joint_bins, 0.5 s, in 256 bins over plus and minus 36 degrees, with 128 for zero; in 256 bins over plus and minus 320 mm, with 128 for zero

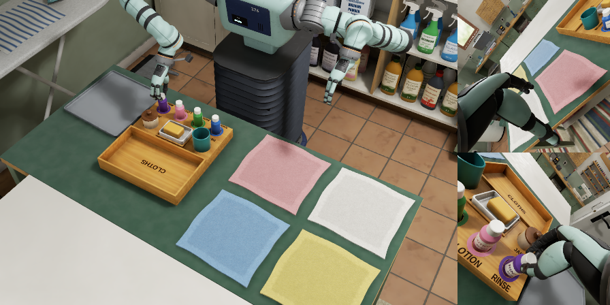R joints 105 60 -93 118 -145 80 -112, 525 -113 107, 0 0 -100, 100 1 0, 16, tips 12 24 105, 18 52 106, 3 52 105. L joints -24 78 67 128 123 -105 55, 342 444 236, 0 0 -100, -100 0 0, 81, tips 13 10 103, 18 -89 104, 3 -89 105. Torso joints 192. Base. Camera 1566 830 1333, -56 -36 -74, -52 85 -2

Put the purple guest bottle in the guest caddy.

128 128 128 128 128 128 128 102 128 122 129 128 134 128 128 133 128 128 128 128 128 128 128 128 255 128 128 128 128 128 128 128 128 128 128 128 128 128
